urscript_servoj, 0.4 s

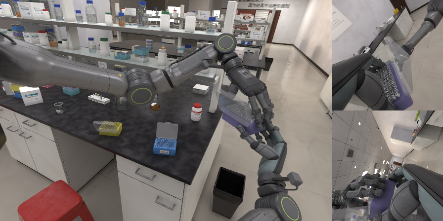R joints 53 -1 34 126 -52 -11, 829 79 362, -15 91 40, 99 16 1, 89, tips 18 2 148, 25 109 149, 5 110 149, -15 111 145, -33 106 129. L joints 66 17 57 60 -96 -59, 815 117 378, 11 -12 -99, -13 98 -14, 114, tips 18 13 146, 25 -127 147, 5 -123 149, -14 -124 145, -33 -119 125. Torso joints 852. Camera 388 -292 669, 31 83 -47, 95 -32 4
servoj([0.9187, -0.0162, 0.5981, 2.1949, -0.9060, -0.1840]) # right
rq_move(55) # right
set_thumb([0.018, 0.002, 0.148]) # right
set_index([0.025, 0.109, 0.149]) # right
set_middle([0.005, 0.110, 0.149]) # right
set_ring([-0.015, 0.111, 0.145]) # right
set_little([-0.033, 0.106, 0.129]) # right
servoj([1.1470, 0.2905, 0.9918, 1.0502, -1.6741, -1.0345]) # left
rq_move(0) # left
set_thumb([0.018, 0.013, 0.146]) # left
set_index([0.025, -0.127, 0.147]) # left
set_middle([0.005, -0.123, 0.149]) # left
set_ring([-0.014, -0.124, 0.145]) # left
set_little([-0.033, -0.119, 0.125]) # left
set_torso([0.852])

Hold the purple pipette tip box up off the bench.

servoj([0.9194, -0.0201, 0.5983, 2.1920, -0.9013, -0.1860]) # right
rq_move(103) # right
set_thumb([0.018, 0.019, 0.148]) # right
set_index([0.025, 0.098, 0.149]) # right
set_middle([0.005, 0.102, 0.148]) # right
set_ring([-0.015, 0.100, 0.145]) # right
set_little([-0.033, 0.102, 0.130]) # right
rq_move(19) # left
set_thumb([0.018, -0.020, 0.152]) # left
set_index([0.024, -0.099, 0.153]) # left
set_middle([0.005, -0.114, 0.150]) # left
set_ring([-0.014, -0.117, 0.146]) # left
set_little([-0.033, -0.121, 0.124]) # left
